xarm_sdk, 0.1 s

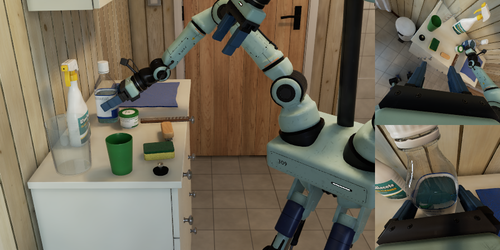R 356 -655 72, 71 -52 -47, -59 -81 0, 94. L 295 -150 346, 26 -49 -83, -34 -85 39, 53. Camera 1064 549 579, -62 -68 -41, -73 68 -3
right.set_servo_cartesian([356.0, -654.8, 71.7, -179.5, -62.0, -36.6])
right.set_gripper_position(850)
left.set_servo_cartesian([295.2, -149.8, 345.5, 154.7, -23.0, -11.3])
left.set_gripper_position(482)

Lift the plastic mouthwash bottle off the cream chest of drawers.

right.set_servo_cartesian([358.2, -656.4, 71.0, -179.7, -62.1, -36.5])
left.set_servo_cartesian([295.0, -149.5, 345.6, 154.7, -23.0, -11.3])
